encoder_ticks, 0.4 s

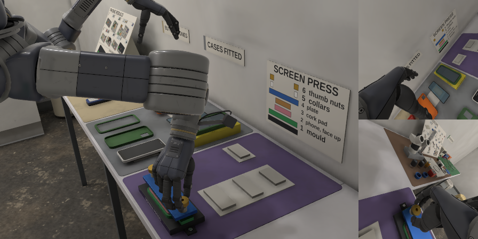R joints 34 82 -116 86 95 -99 -163, 375 -237 72, 0 0 -100, -81 -59 0, 30, tips 15 24 124, 24 70 125, 6 69 125, -10 41 65, -21 39 59. L joints 45 67 -45 92 56 -95 6, 555 251 312, 0 -1 -100, -95 31 0, 96, tips 15 12 123, 21 -106 124, 4 -106 125, -13 -107 122, -28 -104 102. Torso joints 664. Base. Camera 107 -877 610, 36 82 -44, 89 -44 -9
2435,2982,728,3024,3127,922,198,30,15,24,124,24,70,125,6,69,125,-10,41,65,-21,39,59,2561,2810,1541,3097,2687,968,2115,96,15,12,123,21,-106,124,4,-106,125,-13,-107,122,-28,-104,102,664,0,0,2048

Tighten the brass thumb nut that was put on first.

2440,2976,735,3013,3135,922,212,22,15,29,124,24,67,126,6,68,125,-10,40,66,-21,39,60,2561,2809,1539,3096,2685,970,2114,96,15,12,123,21,-106,124,4,-106,125,-13,-107,122,-28,-104,102,665,0,0,2048
